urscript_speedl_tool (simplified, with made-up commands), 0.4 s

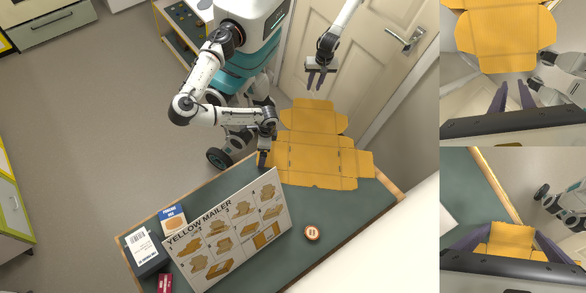R 145 1131 603, 0 100 0, 12 0 99, 128. L 398 1090 913, 0 100 0, -100 0 6, 30. Base. Camera 1961, -2 87 49, 100 3 0

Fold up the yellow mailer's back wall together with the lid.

right: speedl(in_tool([-0.001, 0.000, -0.070, 0.00, 0.00, 0.00]), a=5)
right: rq_move(0)
left: speedl(in_tool([0.000, 0.000, 0.000, 0.00, 0.00, 0.00]), a=5)
left: rq_move(196)
set_base([0.000, 0.000, 0.000])
